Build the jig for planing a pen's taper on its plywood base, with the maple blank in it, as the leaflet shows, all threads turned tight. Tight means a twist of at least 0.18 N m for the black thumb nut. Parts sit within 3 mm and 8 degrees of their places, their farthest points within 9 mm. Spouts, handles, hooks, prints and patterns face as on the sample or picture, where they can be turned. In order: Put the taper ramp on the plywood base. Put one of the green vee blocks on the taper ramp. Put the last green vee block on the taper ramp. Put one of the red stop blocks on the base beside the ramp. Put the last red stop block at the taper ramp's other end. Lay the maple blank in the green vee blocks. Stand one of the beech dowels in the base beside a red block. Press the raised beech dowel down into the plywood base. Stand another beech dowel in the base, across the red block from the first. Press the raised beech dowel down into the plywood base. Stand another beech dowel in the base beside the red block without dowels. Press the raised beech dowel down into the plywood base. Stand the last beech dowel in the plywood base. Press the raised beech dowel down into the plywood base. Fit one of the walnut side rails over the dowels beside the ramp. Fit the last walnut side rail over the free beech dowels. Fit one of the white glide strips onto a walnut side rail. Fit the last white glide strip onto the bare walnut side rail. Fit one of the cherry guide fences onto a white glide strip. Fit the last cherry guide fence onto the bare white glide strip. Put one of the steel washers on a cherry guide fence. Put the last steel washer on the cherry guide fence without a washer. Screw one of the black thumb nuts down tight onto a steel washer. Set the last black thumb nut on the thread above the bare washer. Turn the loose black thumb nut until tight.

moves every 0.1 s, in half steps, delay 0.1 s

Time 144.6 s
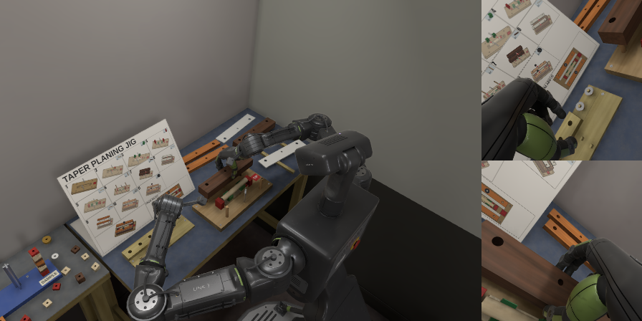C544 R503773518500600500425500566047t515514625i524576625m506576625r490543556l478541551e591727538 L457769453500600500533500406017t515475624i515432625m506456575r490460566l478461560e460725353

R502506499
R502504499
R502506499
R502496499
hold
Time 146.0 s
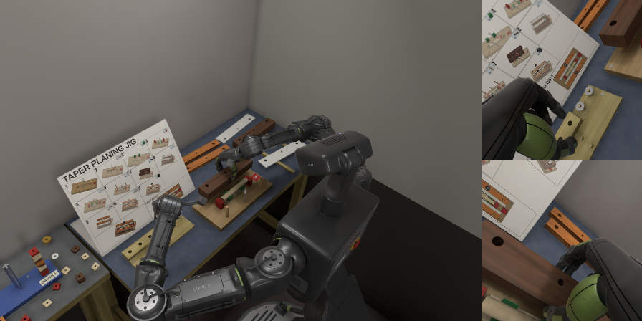C544 R503775518500600500425500566047t515514625i524576625m506576625r490543556l478541551e591728538 L457769453500600500533500406017t515475624i515432625m506456575r490460566l478461560e460725353

R502512499
R502516499500500500500
R502510499
R502504499
R502504499
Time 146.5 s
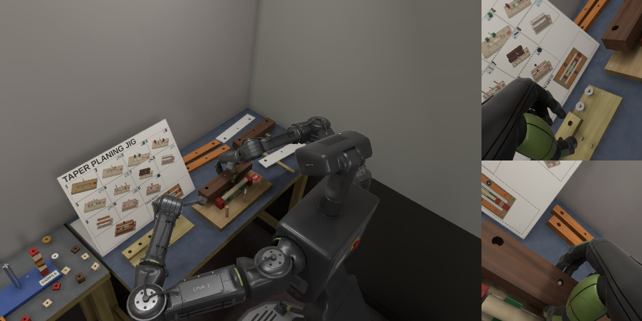C544 R503779518500600500425500566047t515514625i524576625m506576625r490543556l478541551e591730538 L457769453500600500533500405017t515475624i515432625m506456575r490460566l478461560e459725354

R502506499
R502506499
R502506499t502535491m500484496l500501500
R502506499
R502506499
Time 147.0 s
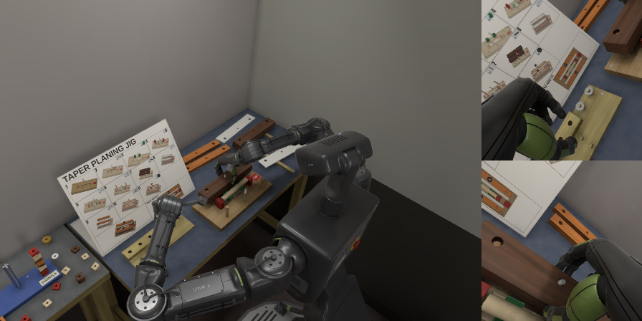C544 R503781518500600500425500566047t515514625i524576625m507576625r490543556l478542551e591732538 L457769453500600500533500406017t515475624i515432625m506456575r490460566l478461560e460725353

R502506499
R504506498
hold
hold
hold
R502498499t501522496i499489498m500490497
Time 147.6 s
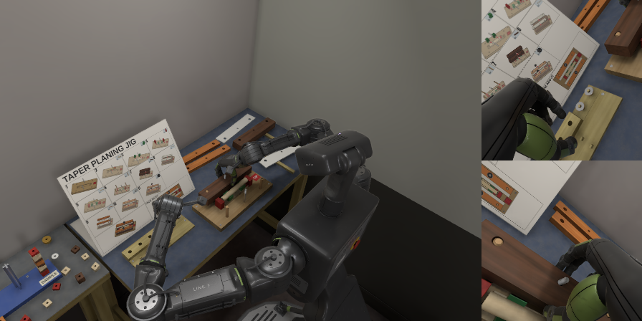C544 R503783518500600501425499566048t515513625i524576625m507577625r490543556l478542551e591733538 L457769453500600500533500406017t515475624i515432625m506456575r490460566l478461560e460725353

Rt500504500i500498500m500498500
Rt500498500i500502500m500502500
Rt500497500i500504500m500504500
Rt500493500i500508500m500508500r500499501l500499501
Ri500509500m500508500r500499502
Rt500496500i500505500m500505500r500498506l500499504
Rt500500499r500499504l501497505
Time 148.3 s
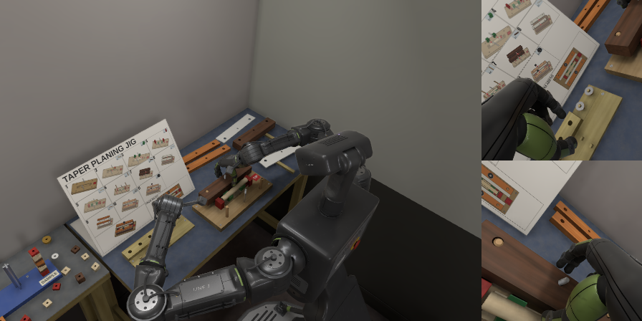C544 R503783518500600501425500566065t515506625i524586625m507586626r490542558l478541552e591733538 L457769453500600500533500406017t515475624i515432625m506456575r490460566l478461560e460725353

Rt500502500r500499507l501498506
Rr500499505l501499504
Rt500501500l501501503
Rl501500502
Rr500500501
R502492499t500509500i500490500m499490500
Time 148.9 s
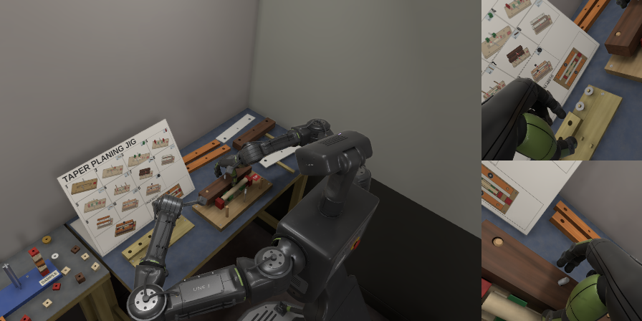C544 R503783518500600501425500566063t515508624i524586625m507586625r490540565l479539559e591733538 L457769453500600500533500406017t515475624i515432625m506456575r490460566l478461560e460725353

R502474499t500512500i500487500m499488500
R497466495t500512500i500488500m500488500
R489478485t500497500i500488500m500487500
R479492474t500502500i500498500m500498499
R475498470t501516497i499493499m500492497r500500498l500501498e463496491
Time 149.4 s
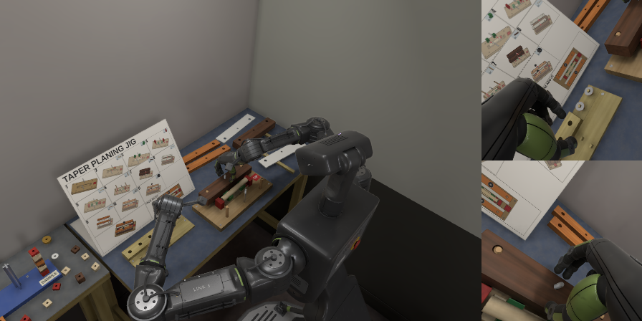C544 R501778516500600500425500566038t515516625i524570625m506570626r490540566l479539560e587731537 L457769453500600500533500406017t515475624i515432625m506456575r490460566l478461560e460725353

R474498468t500509500i500495500m500496500r500500501l500501500
R475498470t500509500i500496500m500496501r500500501l500500501
R475498470500498500500t500500501i500498500m500498501r500500501
R475498470t500503500i500499500m500499500
R477498469t501511497i499494499m500494498r500500498l500500498
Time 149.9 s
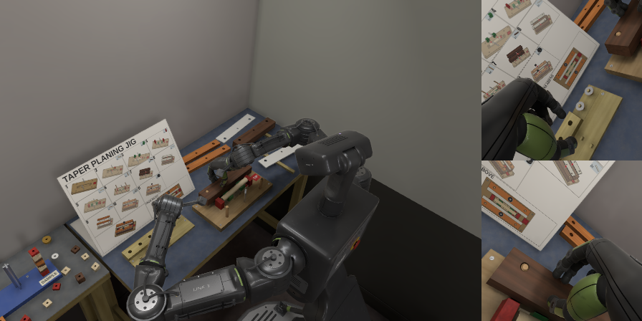C544 R493778507500600500425500566022t515528624i524565625m506565625r490540566l479539560e576731534 L457769453500600500533500406017t515475624i515432625m506456575r490460566l478461560e460725353

R478498471t500501500i500500501m500499500r500500499l500500499
R476498472499500498500t500507498i500497499m500496499r500500499
R477498473t499495502i501503501m500503501r500500501l500500501
R483502477
R492514488e488504492
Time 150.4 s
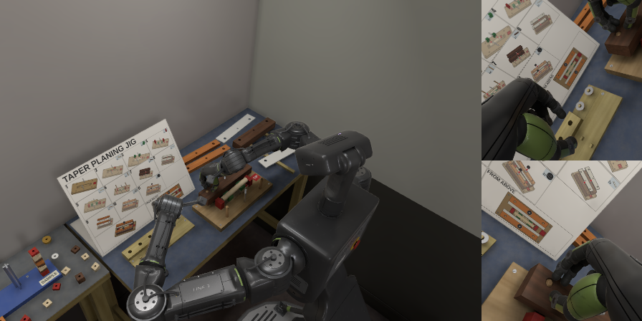C544 R486778499501600500424501566015t515532624i524563625m506562625r490540566l478539559e567732529 L457769453500600500533500406017t515475624i515432625m506456575r490460566l478461560e460725353

R502524499i500501500e499508498
R504532500e502514499
R504536500
R507542501
R508546503
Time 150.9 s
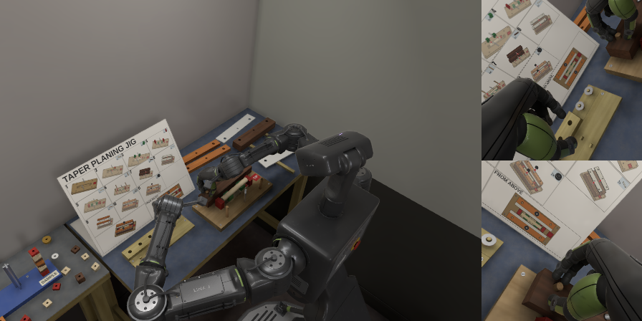C544 R485782498499600500424499565020t514528625i524562625m506563624r490540566l478539560e567733528 L457769452500600500533500406017t515475624i515432625m506456575r490460566l478461560e459725354

Rt501502500i500504501m500502502
R508544503
Ri500505501
R508544503t501502499m501503502
R508532503t502500500i500508502m501505503
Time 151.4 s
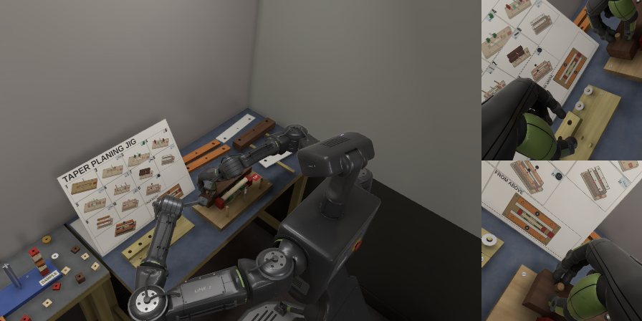C544 R485783498499600500424499565020t514528625i523562625m506563624r490540566l478539560e567734528 L457769452500600500533500406017t515475624i515432625m506456575r490460566l478461560e459725354

R508502503i501508502m501506503
R513478509i501508502m501506503
R524478524t500499500
R540486539i500498499m500499499
R557494555t499499500i500496499e569488534
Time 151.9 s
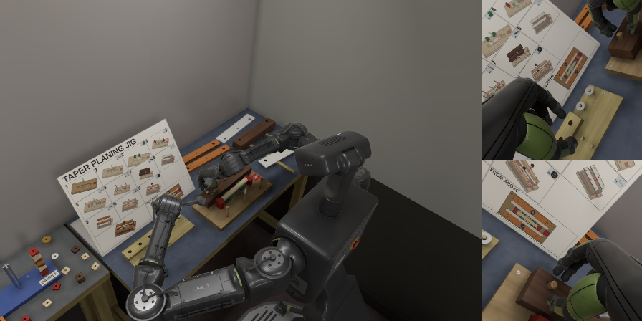C544 R488780502501600500424501566027t516528624i524571627m507569627r490540566l478539560e572732532 L456770453500600500533500405017t515475624i515432625m506456575r490460566l478461560e459725354

R565496569m499497499
R569496576
R569498578
R569498576
R562498566
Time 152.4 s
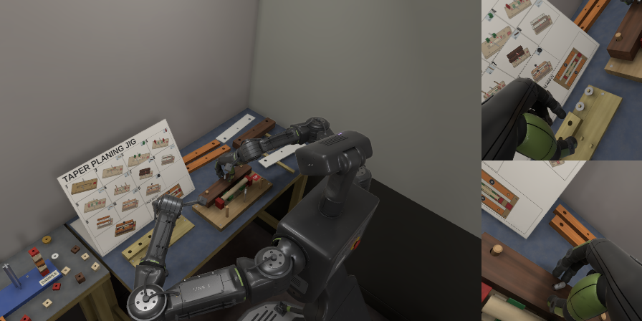C544 R506780522501600500424501566025t515527624i524567626m506566626r490540566l478539560e598730539 L457769453500600500533500406017t515475624i515432625m506456575r490460566l478461560e460725353

R544496548e560492505
R530502530e534492502
R513512514
R504522503
R501524497
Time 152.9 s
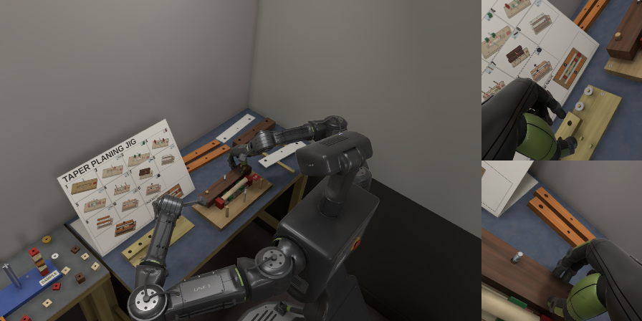C544 R515781532501600500424501565025t515527624i524567626m506566626r490540566l478539560e607730540 L457770453500600500533500406017t515475624i515432625m506456575r490460566l478461560e459725354

R501528497m500501500
R503530496
R503530496i500501500
R505530497
hold
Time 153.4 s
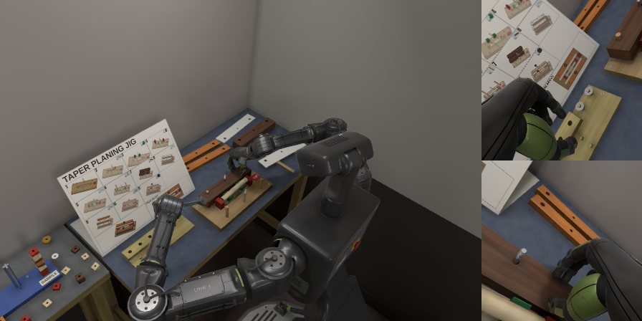C544 R514785532499600501425499566024t515527624i524565625m506566626r490540566l478539560e607732540 L457769452499600500533500405017t515475624i515432625m506456575r490460566l478461560e459725354

Rt501501500i500501501
hold
R505520497t501503500m500498500
R505498497t502516496i499495499m500492497r500500498l501500498
R500484491t503528490i499489496m500486494r500500497
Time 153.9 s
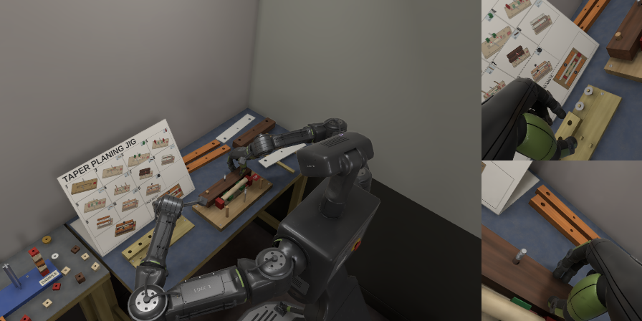C544 R514784532500600500424500565023t515528624i523566625m506565625r490540566l478539560e607732540 L457769453500600500533500406017t515475624i515432625m506456575r490460566l478461560e459725354

R485482476t503527489i498486495m500487494l501500497
R467488458t499489504i501504502m500505503r500500502l500500501e451494499
R458494449t498481507i501507503r500500502
R474496468m500509504
Rl500500501
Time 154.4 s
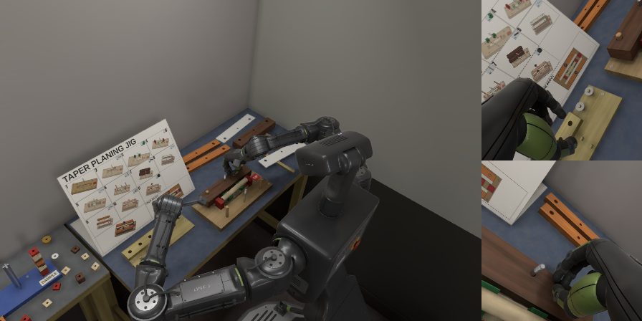C544 R508782524501600500424501565010t516537623i523562625m506561624r490540565l479539559e598731539 L457769453500600500533500406017t515475624i515432625m506456575r490460566l478461560e459725354

hold
hold
R497498493
R488498484
R487498482
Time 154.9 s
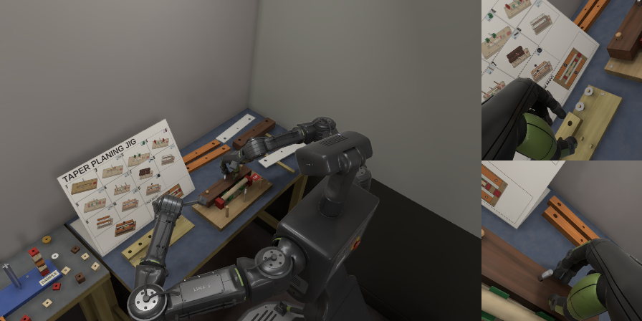C544 R507782523501600500424501566020t515529624i523564625m506564625r490540566l479539560e596731539 L457769453500600500533500406017t515475624i515432625m506456575r490460566l478461560e460725353

R484496479
R465496457
R444496431
R436498424e409504470
R439498427e416500466
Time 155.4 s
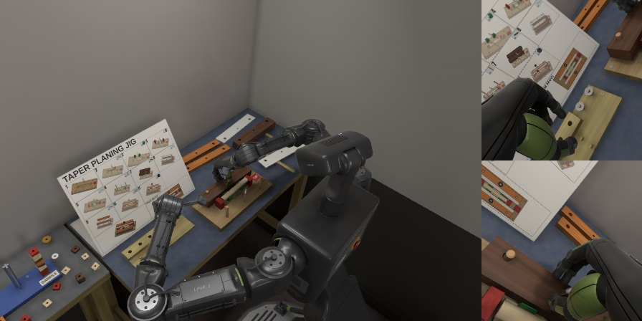C544 R498782512501600500424501565020t515529624i523564625m506564625r490540566l479539560e583733536 L457769453500600500533500406017t515475624i515432625m506456575r490460566l478461560e460725354

R454496444e432500468
R472498463e456502476
R487512482
R497524495
R504530500
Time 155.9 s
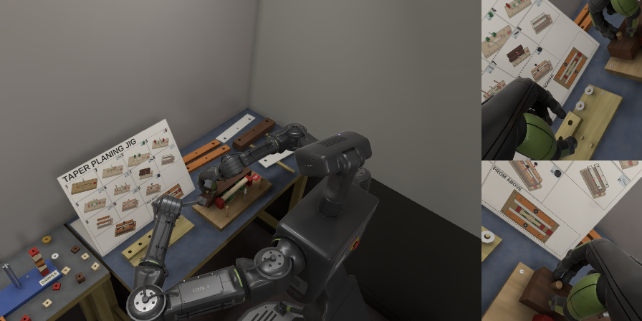C544 R486783499501600500425500566020t515529624i523563625m506564625r490540566l479539560e567734529 L457769453500600500533500406017t515475624i515432625m506456575r490460566l478461560e459725354

R504530500
R504524500
R504524500499500498500t501500500
hold
Ri501502500
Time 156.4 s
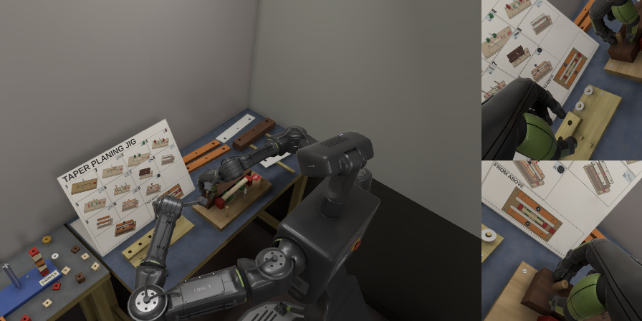C544 R486785499500600500425500566020t514529624i523563625m506564625r490540566l479539560e567735528 L457769452500600500533500406017t515475624i515432625m506456575r490460566l478461560e459725354

R506518499t502493501i501509501m500508501
R506498499t502479500i501524500m500523500
R507472501t503465499i502534500m500534499
R506454504t501472499i500533498m500531498
R510448513t499489499i499511499m500511499e506468508
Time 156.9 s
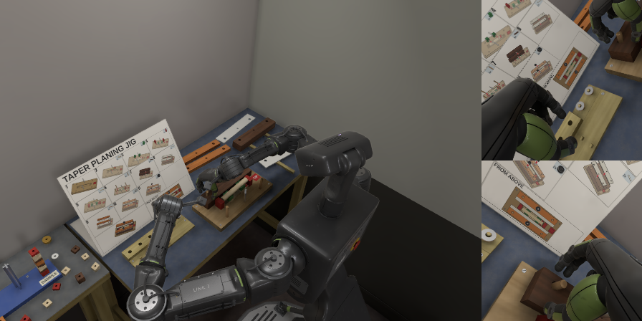C544 R486783499501600499425501566057t516511625i524584626m506584625r490540566l479539560e567734529 L457770453500600500533500406017t515475624i515432625m506456575r490460566l478461560e459725354

R525462544t498501500i499497500m500498501e534476522
R540474576t499504500m500493501e567484535
R548480593e575488533
R547480597e581490531
R547480595501500502500i500499500e577490524
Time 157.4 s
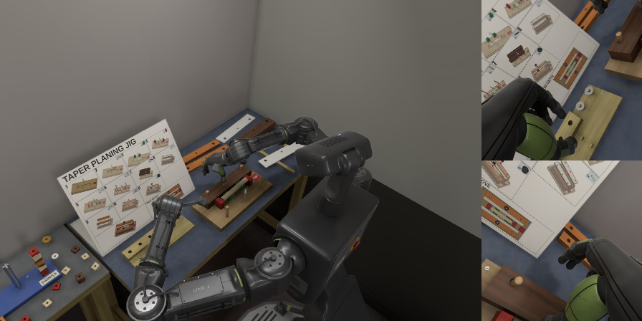C544 R494774516501600500425501566076t515502624i524592625m506592625r490540566l479539560e584728537 L457769453500600500533500406017t515475624i515432625m506456575r490460566l478461560e459725354

R546484593e572494517
R547488595e568490513
R547494597
R547494597
R547498597
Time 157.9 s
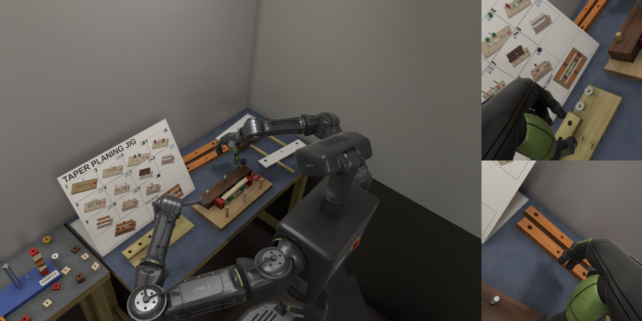C544 R507771544501600500425500566075t515502624i524592625m506592625r490540566l479539560e603726540 L457769453500600500533500406017t515475624i515432625m506456575r490460566l478461560e460725353

R547498597
R547498595
R546500593
R545504596e528494498
R545510596501500502500
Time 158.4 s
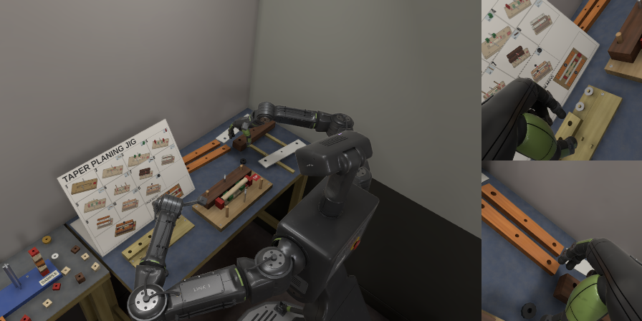C544 R519771571501600500425501566075t515502624i524592625m506592625r490540566l479539560e614726540 L457769453500600500533500406017t515475624i515432625m506456575r490460566l478461560e460725353

R546514593
R545522592503500501500
R545526592
R543524588
R540522581
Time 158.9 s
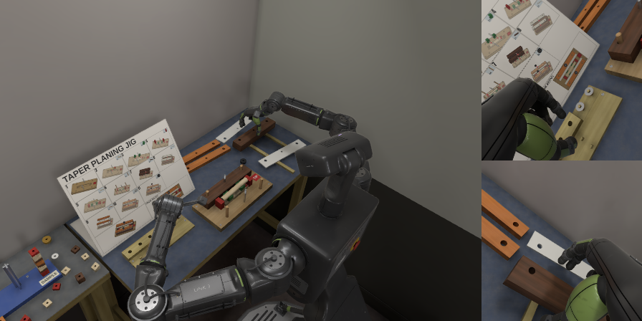C544 R532778597501600500425500566075t515502624i524592625m506592625r490540566l479539560e614729540 L457769453500600500533500406017t515475624i515432625m506456575r490460566l478461560e459726354

R529522557
R519520535
R509510515
hold
hold
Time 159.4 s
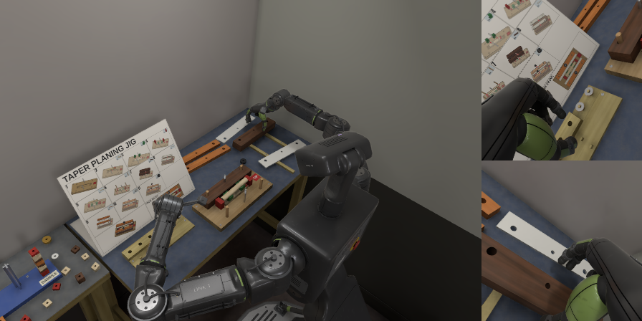C544 R538783609501600500425500566075t515502624i524592625m506592625r490540566l479539560e610731540 L457769453500600500533500406017t515475624i515432625m506456575r490460566l478461560e459726354

hold
hold
hold
R498496496
hold
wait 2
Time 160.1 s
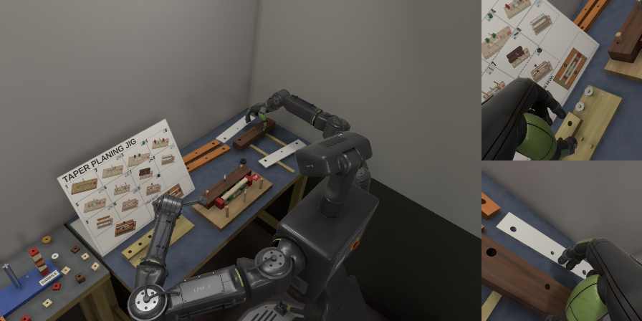C544 R537783609501600501425500566075t515502624i524592625m506592625r490540566l479539560e610731540 L457769453500600500533500406017t515475624i515432625m506456575r490460566l478461560e459726354

R500516496t500507500i500493500m500495500
R499536494e495508498
R500542496t500507500i500493500m500495500
R501536497t500506500i500494500m500495500
R503522496t500506500i500494500m500495500
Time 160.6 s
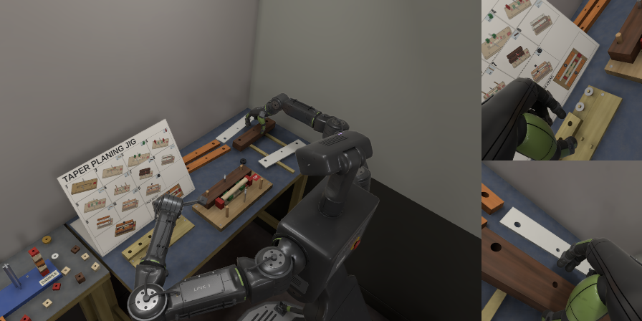C544 R537789609501600501424500566063t515508624i524585625m506587625r490540566l479539560e609733540 L457769453500600500533500405017t515475624i515432625m506456575r490460566l478461560e460725353

Ri500494500m500495500
Rt500505500i500495500m500495500
Ri500500501m500495500
Rt500499500m500495500
Rt500501500i500499500m501500500
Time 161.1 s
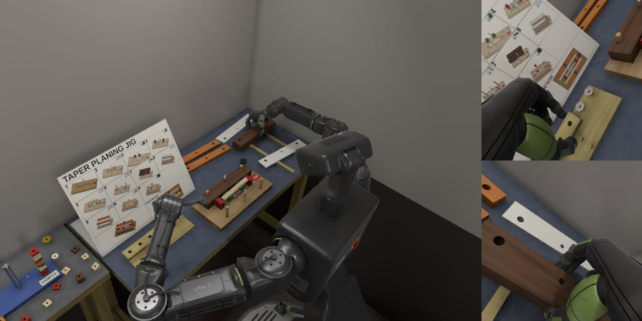C544 R537792608501600501424500566052t515513624i524580626m506579625r490540566l479539560e609734539 L457769453500600500533500406017t515475624i515432625m506456575r490460566l478461560e460725353

Rt500514499i499493499m500495499r500500499l500500499
Rt502528495i499486498m500489497r500500497l501500497
R501494497t503536491i498483497m499484496
R498480492500494500500t503534491r500500497
R498464481500486500500t503534490i498481496m499482495r500500497l501500497
R495448456501466502500
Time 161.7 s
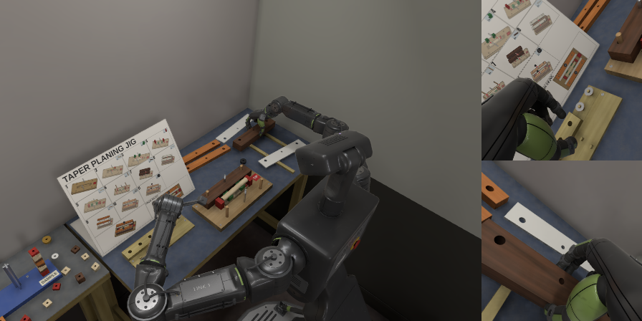C544 R537789607501600500421501562047t515516624i523579625m506579625r490540562l479539556e610733539 L457769453500600500533500406017t515475624i515432625m506456575r490460566l478461560e460725353

R492438431501446502500r500500497
R489434419500434500500t502534490r500500497l500500498
R486432414500428500500
R485436412500426500500
R487442411500428500500r500501498l500501499e492486502
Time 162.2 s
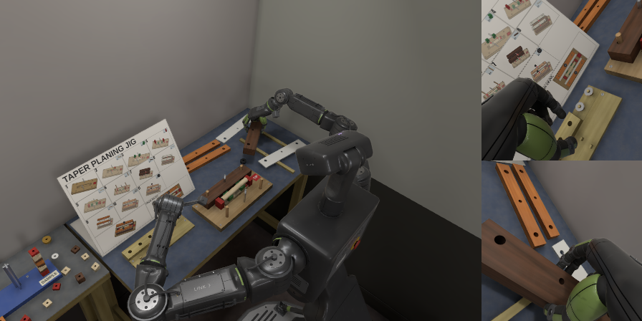C544 R534775589501600501401501513047t515516624i523578625m506578625r491540558l479539553e616731539 L457769453500600500533500406017t515475624i515432625m506456575r490460566l478461560e460725353

R487452411498428501500e480484505
R487464411498426501500
R487480411498426501500r499501499l500501499
R487488411498426501500
R487494411499428498500
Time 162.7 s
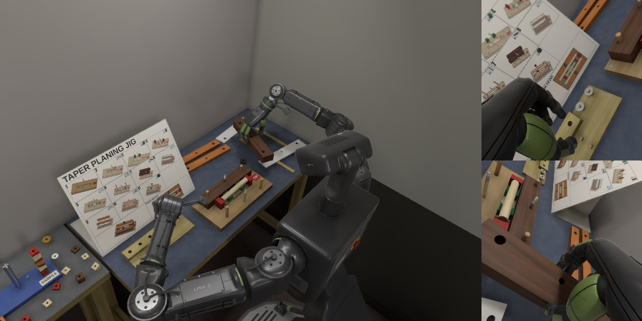C544 R531767565500600501416501446047t515516624i523578625m506578625r490541557l479541552e612729540 L457769453500600500533500406017t515475624i515432625m506456575r490460566l478461560e460725353

R487494411499428498500r500502499l500501499
R487496411499426498500e453498498
R487496411500428500500
R487494411498428501500
R488494413497428499500
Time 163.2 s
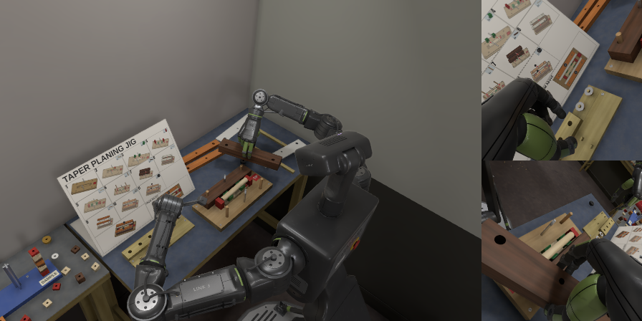C544 R527767539500600501477501403047t515516624i523578625m506578625r490543556l478542551e598730539 L457769453500600500533500406017t515475624i515432625m506456575r490460566l478461560e460725353

R488496413499428498500
R488496413500428500500e441492488
R491496414500430500500e444470489
R491494414500430500500e440456486
R490496416500432500500e436450481 Le499502503
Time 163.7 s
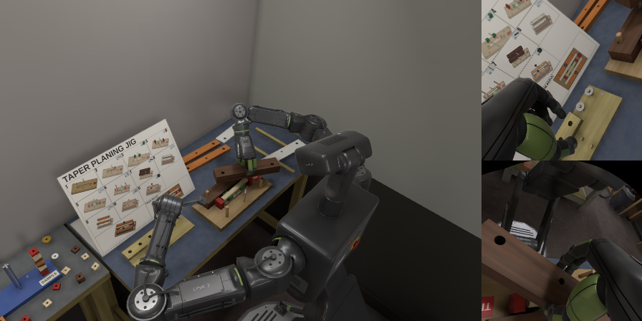C544 R523767518500600501538501407047t515516624i523578625m506578625r490543556l478542551e586728537 L457769453500600500533500406017t515475624i515432625m506456575r490460566l478461560e460725353

R491496423500436500500e438446476
R495500443499452498500e452460478
R499504465497472499500e471476485
R501504484498488501500e483490492
Re492498497
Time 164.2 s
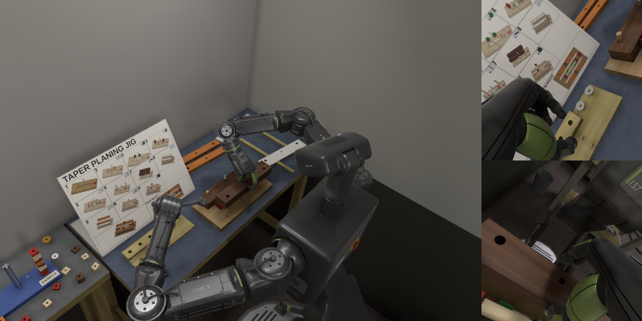C544 R521768502500600500575500434047t515516624i523578625m506578625r490543556l478542551e572716532 L457769452500600500533500406017t515475624i515432625m506456575r490460566l478461560e460725353

hold
R503496501500500500500
hold
hold
R504498503501500502500
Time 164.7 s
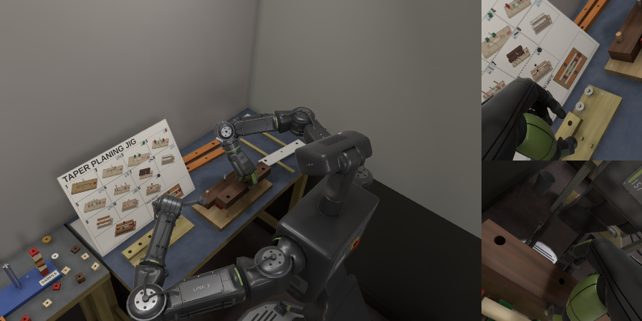C544 R521768502500600500575500434047t515516624i523578625m506578625r490543556l478542551e572716532 L457769453500600500533500406017t515475624i515432625m506456575r490460566l478461560e460725353

R504502505499500503500
R504506505
R503506501
R502506499
R502506499
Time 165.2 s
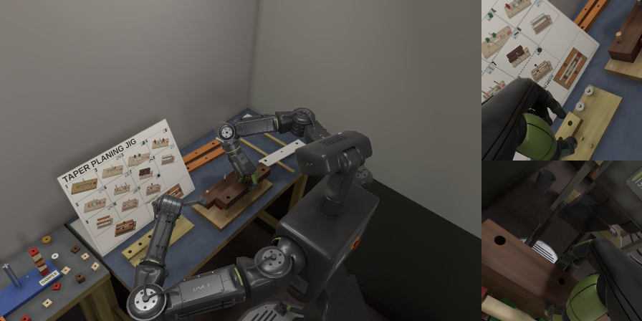C544 R521771503499600500575501434047t515516624i523578625m506578625r490543556l478542551e572718532 L457769453500600500533500406017t515475624i515432625m506456575r490460566l478461560e460725353

R504506500
R504506500
R503506501
R503506501
R504506498
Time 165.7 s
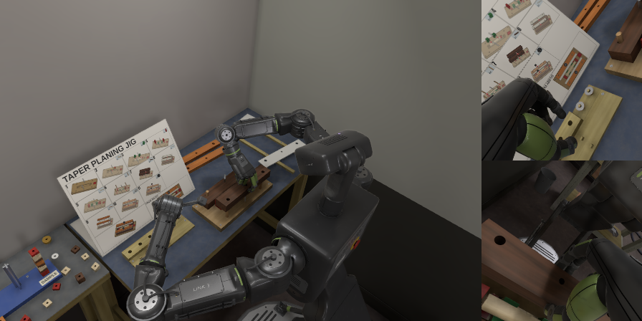C544 R521774503499600500575501434047t515516624i523578625m506578625r490543556l478542551e572719532 L457769453500600500533500406017t515475624i515432625m506456575r490460566l478461560e460725353

R504506498
R502506499
R502496499
hold
hold
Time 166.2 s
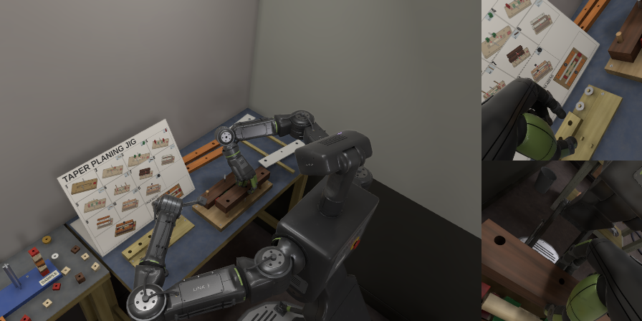C544 R521775503499600500575501434047t515516624i523578625m506578625r490543556l478542551e572720532 L457769453500600500533500406017t515475624i515432625m506456575r490460566l478461560e460725353

hold
Rt501534490i499482497
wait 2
R503496501503498501500
R503496501504498500500
R503500501
R503504501502500499500
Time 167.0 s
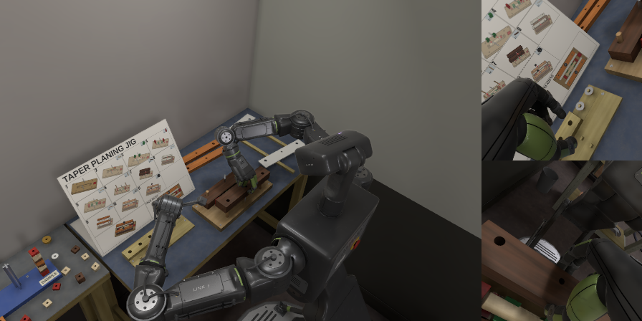C544 R521775503499600502576502435047t515516624i523579626m506578625r490543556l478542551e572720532 L457769453500600500533500406017t515475624i515432625m506456575r490460566l478461560e460725353

R504508500
R504510500
R504514500
R503496501
hold
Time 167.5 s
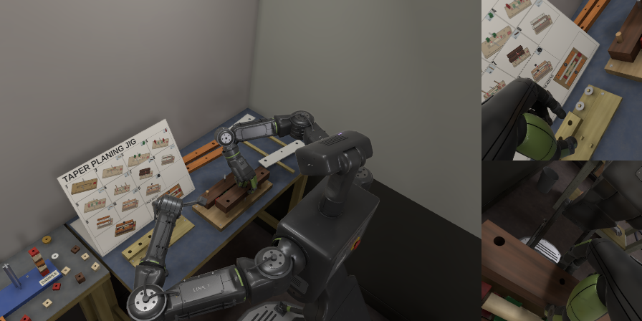C544 R521775503500600502576502435047t514516624i523578625m506578625r490543556l478542551e572720532 L457769453500600500533500406017t515475624i515432625m506456575r490460566l478461560e460725353

hold
hold
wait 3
R504498500502500499500
R504502500
R504506500
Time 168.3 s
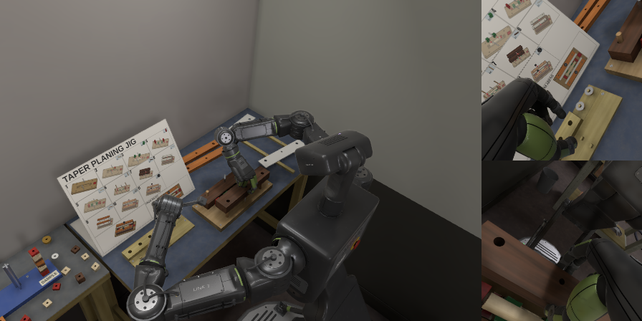C544 R521776503500600503575502434047t514516624i523578625m506578625r490543556l478542551e571720532 L457769453500600500533500406017t515475624i515432625m506456575r490460566l478461560e460725353

R504510500t503535490
R504514500
R504518500
R503522501
R503514501
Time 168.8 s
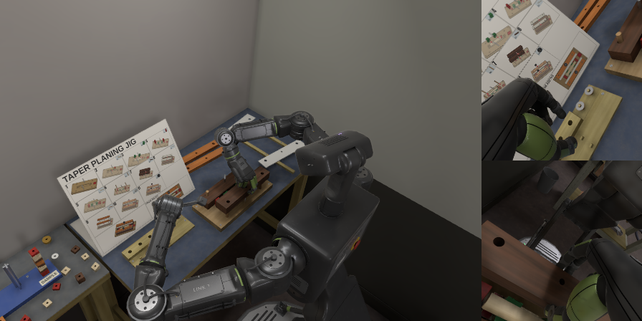C544 R521777503500600503575502434047t514516624i524578625m506578625r490543556l478542551e571721532 L457769452500600500533500406017t515475624i515432625m506456575r490460566l478461560e460725353

R504506498
R504506500
R503506501
R502506499
R502506499
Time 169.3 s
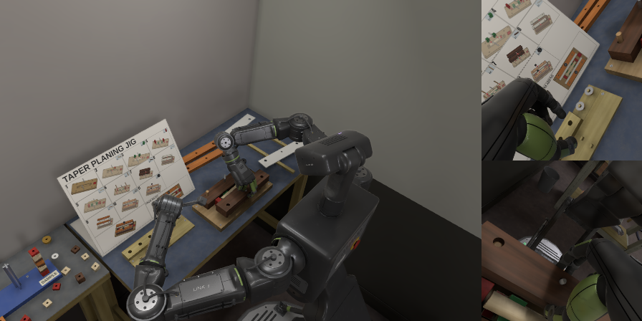C544 R521781503500600503575502434047t514516624i524578625m506578625r490543556l478542551e571723532 L457769453500600500533500406017t515475624i515432625m506456575r490460566l478461560e460725353

R503508501
R503508501
R504504500
hold
R503498501
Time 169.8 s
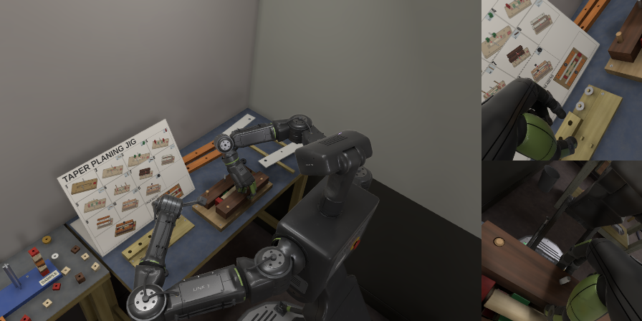C544 R521784503500600503576502434047t514516624i524578625m506578625r490543556l478542551e571725532 L457769453500600500533500406017t515475624i515432625m506456575r490460566l478461560e460725353

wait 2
R503500501t502518497i500491499m500491498
Rt500501500i500499500m500499500
Rt500498500i500502500m500502500
Rt500496500i500504500m500504500
Rt500491500i500509500m500509500r500499502l500499501
Rt501492500i500509500m500509500r500497503l501497503
